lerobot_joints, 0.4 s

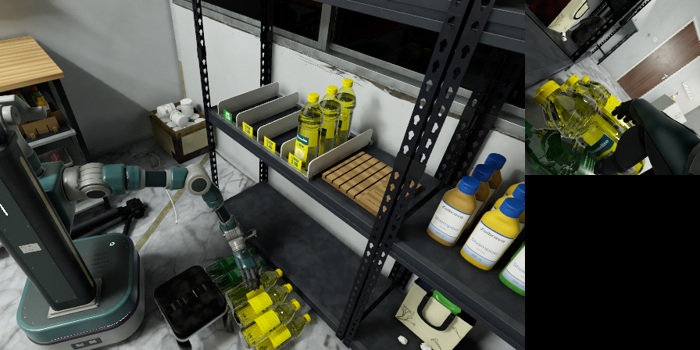R joints 21 79 -122 61 -79 56 -34, -137 -649 132, -48 8 -88, -85 -29 44, 87, tips 15 -4 124, 21 98 126, 4 98 126, -13 98 121, -27 97 106. Torso joints 138. Base. Camera -889 -469 1360, 74 -22 -64, -27 -96 1
{"j1.pos": 21.0, "j2.pos": 78.5, "j3.pos": -121.6, "j4.pos": 61.1, "j5.pos": -78.9, "j6.pos": 55.8, "j7.pos": -34.4, "grip.pos": 90, "thumb_x.pos": 15.1, "thumb_y.pos": -3.6, "thumb_z.pos": 124.4, "index_x.pos": 20.9, "index_y.pos": 97.6, "index_z.pos": 125.7, "middle_x.pos": 3.7, "middle_y.pos": 98.5, "middle_z.pos": 125.6, "ring_x.pos": -12.9, "ring_y.pos": 98.3, "ring_z.pos": 121.5, "little_x.pos": -27.4, "little_y.pos": 97.4, "little_z.pos": 105.9, "t1.pos": 138.4, "forward.pos": 0.0, "left.pos": 0.0, "turn_left.pos": 0.0}

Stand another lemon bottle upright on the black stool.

{"j1.pos": 16.7, "j2.pos": 73.9, "j3.pos": -121.4, "j4.pos": 55.6, "j5.pos": -74.0, "j6.pos": 53.6, "j7.pos": -36.6, "grip.pos": 75, "thumb_x.pos": 15.1, "thumb_y.pos": 6.3, "thumb_z.pos": 124.4, "index_x.pos": 20.9, "index_y.pos": 91.7, "index_z.pos": 125.9, "middle_x.pos": 3.7, "middle_y.pos": 88.5, "middle_z.pos": 125.6, "ring_x.pos": -12.9, "ring_y.pos": 88.1, "ring_z.pos": 121.5, "little_x.pos": -27.4, "little_y.pos": 90.0, "little_z.pos": 109.1, "t1.pos": 138.4, "forward.pos": 0.0, "left.pos": 0.0, "turn_left.pos": 0.0}
